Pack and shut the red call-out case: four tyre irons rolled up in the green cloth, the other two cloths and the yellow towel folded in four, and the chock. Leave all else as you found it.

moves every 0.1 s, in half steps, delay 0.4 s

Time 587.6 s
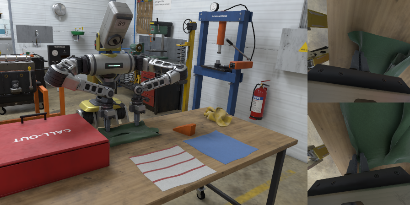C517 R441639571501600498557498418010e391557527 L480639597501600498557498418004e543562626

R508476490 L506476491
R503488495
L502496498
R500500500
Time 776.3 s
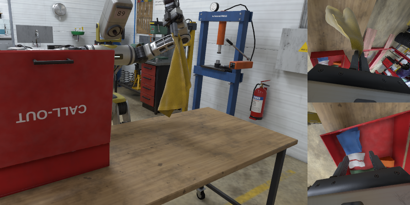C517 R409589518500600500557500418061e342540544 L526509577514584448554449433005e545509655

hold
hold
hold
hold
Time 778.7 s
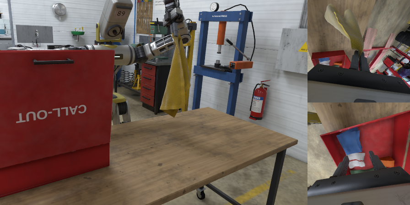C517 R409589518500600500557500418061e342540544 L526509577514584447554449433005e545509655

hold
hold
hold
hold
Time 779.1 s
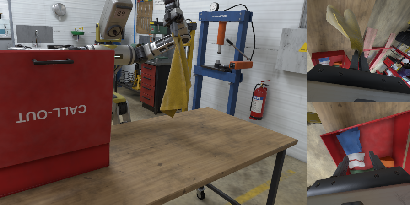C517 R409589518500600500557500418061e342540544 L526509577514584447554449433005e545509655

hold
hold
hold
hold
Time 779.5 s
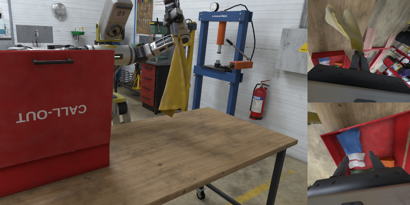C517 R409589518500600500557500418061e342540544 L526509577514584447554449433005e545509655

hold
hold
hold
hold
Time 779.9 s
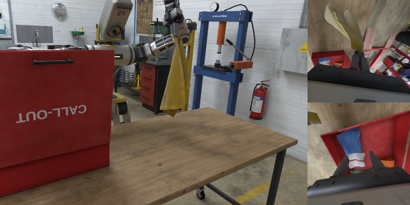C517 R409589518500600500557500418061e342540544 L526509577514584447554449433005e545509655

hold
hold
hold
hold
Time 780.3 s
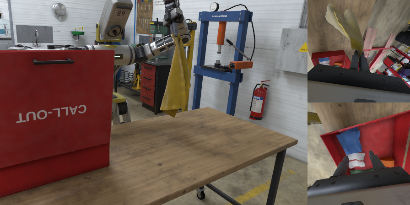C517 R409589518500600500557500418061e342540544 L526509577514584447554449433005e545509655

hold
hold
hold
hold
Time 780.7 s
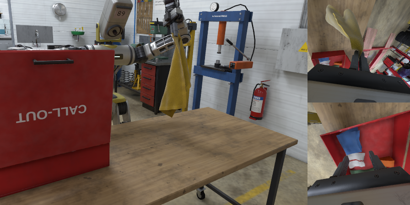C517 R409589518500600500557500418061e342540544 L526509577514584447554449433005e545509655

hold
hold
hold
hold
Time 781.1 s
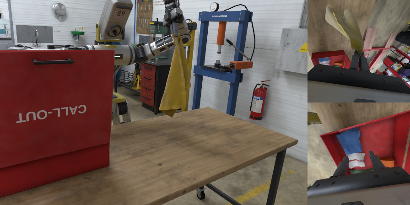C517 R409589518500600500557500418061e342540544 L526509577514584447554449433005e545509655

hold
hold
hold
hold
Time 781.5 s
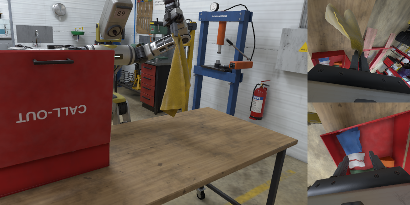C517 R409589518500600500557500418061e342540544 L526509577514584447554449433005e545509655

hold
hold
hold
hold
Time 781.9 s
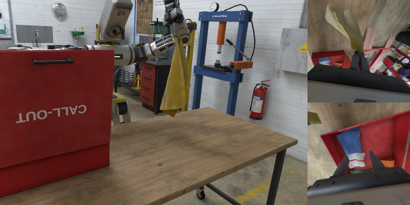C517 R409589518500600500557500418061e342540544 L526509577514584447554449433005e545509655

hold
hold
hold
hold
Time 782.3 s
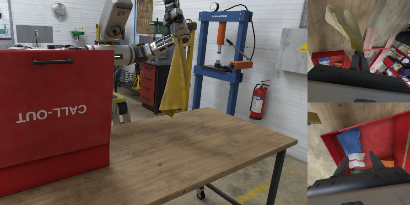C517 R409589518500600500557500418061e342540544 L526509577514584447554449433005e545509655

hold
hold
hold
hold
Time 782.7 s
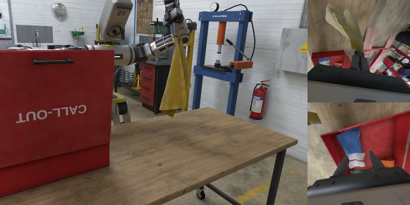C517 R409589518500600500557500418061e342540544 L526509577514584447554449433005e545509655

hold
hold
hold
R502500500500500498500 L498498500500504498500
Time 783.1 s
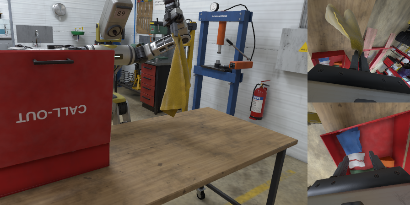C517 R409589518500600500557500418061e342540544 L526509577514584447554449433005e545509655

R503500503 L498498500501506496500
R505500503502498498500 L496500501501510496500
R509500506503498497497 L494500501501514496500
R513500507503498497500 L492500500501518494500
R513498507503498495500 L490500500502522492500
R517498508504496493500 L487500501500526490500
R518498510504496493500 L485500501500530490500e501500504
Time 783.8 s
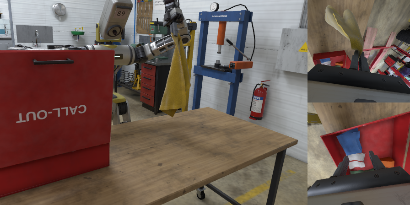C517 R409589518501600501557500418061e342540544 L526509577513584447550449430005e545509655

R522498513506496493500 L485500501502532488500
R524498513508496491500 L484498501502534488500
R524500513506496491497 L484500501502534488500
R527500516506496489496 L484500501502534488500
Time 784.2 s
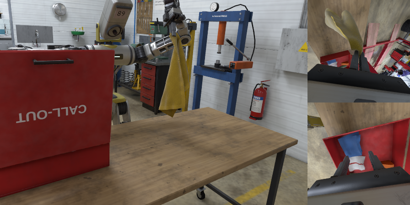C517 R413589520506600504559500420058e342540543 L523509577508584446533446422005e546510655

R531498517509494488500 L483500503502534488500
R533498517509494488500 L485500503502534488500
R535500518509494488500 L485500501502534488500
R535502520509494488496 L485500503502534488500
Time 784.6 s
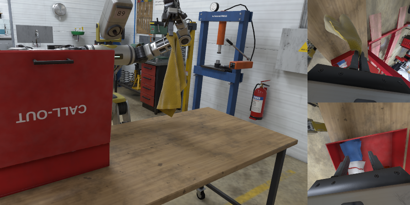C517 R417589523511599508561500421055e343540542 L520509577503584446511446417005e546510654

R535504520511494486500 L483498503501534488500
R535504518511492486500 L484498501501534488500e498498498
R531504517511492488500 L484500501502534488500
R528504514513492488500 L485500503502534488500
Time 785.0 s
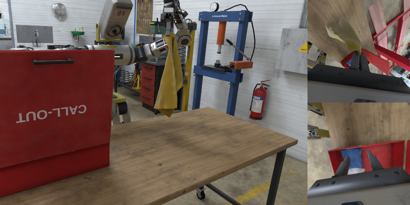C517 R424589527519597515565499424054e345540541 L517509578497585448485448416005e546511652

R526506514515492489500 L485500503502534488500
R526506514514494491497 L485500501502534488500
R526506514512494490500 L484500501501534488500
R526508514513492488500 L483500503498534489500
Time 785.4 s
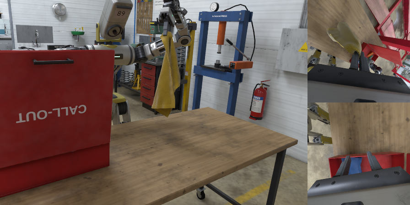C517 R433590531528593525569499428050e349542539 L513509578490587451457452424005e546511650

R524508513513492488500 L483500503498534491500
R526510512512492490500e519502490 L482500500498534491500
R526510512514492491500 L482500500496534491500
R524508511514492491497 L481498502496536491500
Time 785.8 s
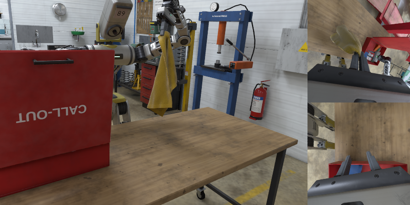C517 R438591534533587536573500432047e352544537 L510509579486588455435457437005e545511647

R524510513512492490500 L481500502496536491500
R524510511512492490500 L482500500495534493500e497500493
R524510511512494490500 L482500500495534493500e496492501
R524508513514494491496 L483498503496534491500e495490503
